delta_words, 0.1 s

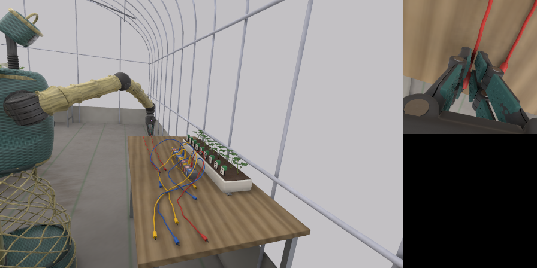R -404 452 1792, 6 100 -3, -92 5 -38, 10. Base. Camera 498, 2 23 97, 100 -10 0

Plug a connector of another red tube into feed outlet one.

R right 9 up 38 near 15 tipnear 5 ccw 4 tipright 7 close 10 B500500500
